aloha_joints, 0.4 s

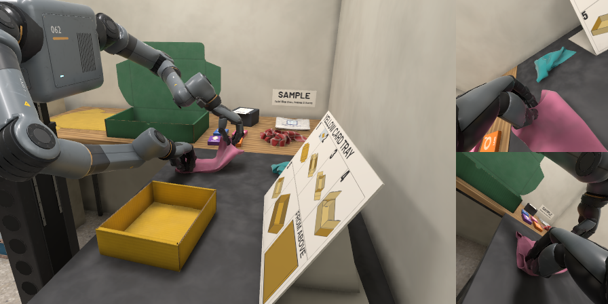R joints 34 37 -86 106 -3 -18 47, 381 125 17, 12 35 -93, 32 87 37, 0, tips 17 44 122, 24 53 125, 6 49 124, -13 48 121. L joints 28 64 -57 122 18 -71 84, 530 208 92, 0 -1 -100, -97 -23 0, 0, tips 18 -41 121, 24 -57 124, 6 -59 124, -13 -54 121. Torso joints 704. Base. Camera 680 -813 444, -14 92 -35, 99 16 1
[0.481, 1.113, -1.002, 2.124, 0.319, -1.243, 1.466, 0.00, 0.018, -0.041, 0.121, 0.024, -0.057, 0.124, 0.006, -0.059, 0.124, -0.013, -0.054, 0.121, 0.597, 0.653, -1.498, 1.850, -0.055, -0.314, 0.813, 0.00, 0.017, 0.044, 0.122, 0.024, 0.053, 0.125, 0.006, 0.049, 0.124, -0.013, 0.048, 0.121, 0.704, 0.000, 0.000, 0.000]

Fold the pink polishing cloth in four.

[0.463, 1.168, -1.000, 2.242, 0.319, -1.299, 1.507, 0.00, 0.019, -0.049, 0.118, 0.023, -0.051, 0.122, 0.006, -0.056, 0.122, -0.013, -0.054, 0.121, 0.597, 0.652, -1.498, 1.847, -0.054, -0.314, 0.813, 0.00, 0.019, 0.058, 0.116, 0.023, 0.043, 0.120, 0.006, 0.044, 0.122, -0.013, 0.048, 0.121, 0.703, 0.000, 0.000, 0.000]
